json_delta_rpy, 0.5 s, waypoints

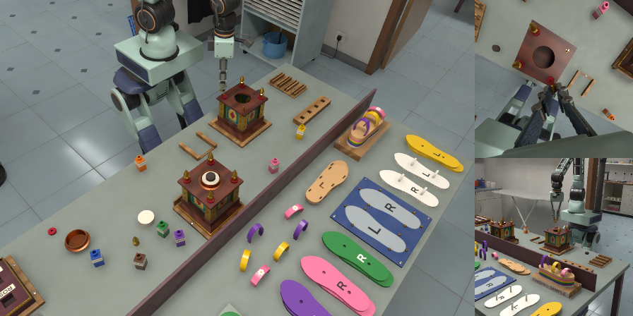R 340 26 994, 0 -1 -100, 71 -71 1, 14. Base. Camera 1030 -713 1746, -41 52 -75, 73 68 6

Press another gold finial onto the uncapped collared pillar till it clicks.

{"arm": {"position": {"x": -1.1, "y": 10.7, "z": -3.0}, "rotation": {"roll": 0.2, "pitch": -0.2, "yaw": -0.5}, "grip": 0.01}, "base": {"forward": -0.1, "left": 0.1, "turn_left": 0.0}}
